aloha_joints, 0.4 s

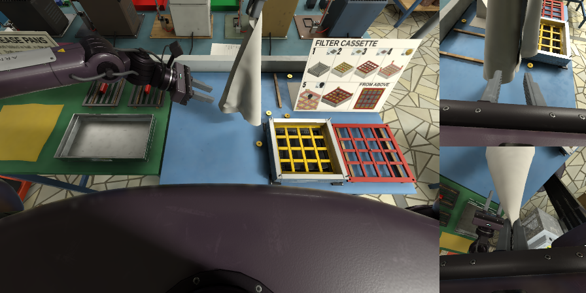R joints 151 9 -143 78 -42 84 -141, 503 -65 487, -22 26 -94, -77 -64 1, 2. L joints 100 57 -112 112 -23 21 73, 491 38 261, 13 -81 -58, -99 -16 0, 34. Torso joints 840. Base. Camera 117 2 668, 42 0 -91, 1 -100 0
[1.739, 0.990, -1.956, 1.959, -0.407, 0.366, 1.281, 0.31, 2.628, 0.157, -2.502, 1.365, -0.730, 1.458, -2.453, 0.02, 0.840, 0.000, 0.000, 0.000]

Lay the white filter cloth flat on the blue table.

[1.748, 0.934, -1.960, 1.889, -0.438, 0.464, 1.224, 0.24, 2.627, 0.156, -2.503, 1.363, -0.729, 1.460, -2.454, 0.00, 0.840, 0.000, 0.000, 0.000]
